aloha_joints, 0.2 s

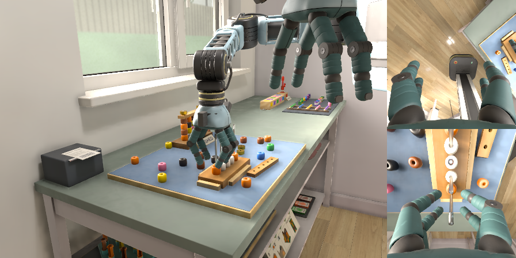R joints 92 31 -106 91 -89 74 105, 494 -116 82, 0 0 -100, -71 71 0, 33, tips 18 -25 131, 19 25 131, -19 24 131, -19 -24 131. L joints 113 49 -96 105 -72 97 -33, 446 185 289, 0 0 -100, 0 -100 0, 112, tips 19 66 131, 19 -66 131, -19 -66 131, -19 66 131. Torso joints 638. Base. Camera 684 526 337, -21 -94 -26, -97 23 -4
[1.977, 0.848, -1.670, 1.838, -1.258, 1.698, -0.573, 1.00, 0.019, 0.066, 0.131, 0.019, -0.066, 0.131, -0.019, -0.066, 0.131, -0.019, 0.066, 0.131, 1.597, 0.547, -1.853, 1.595, -1.558, 1.300, 1.831, 0.30, 0.018, -0.025, 0.131, 0.019, 0.025, 0.131, -0.019, 0.024, 0.131, -0.019, -0.024, 0.131, 0.638, 0.000, 0.000, 0.000]

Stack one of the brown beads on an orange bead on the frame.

[1.976, 0.849, -1.671, 1.840, -1.259, 1.696, -0.573, 1.00, 0.019, 0.066, 0.131, 0.019, -0.066, 0.131, -0.019, -0.066, 0.131, -0.019, 0.066, 0.131, 1.694, 0.594, -1.806, 1.642, -1.483, 1.398, 1.816, 0.30, 0.018, -0.026, 0.131, 0.019, 0.024, 0.131, -0.019, 0.025, 0.131, -0.019, -0.025, 0.131, 0.639, 0.000, 0.000, 0.000]
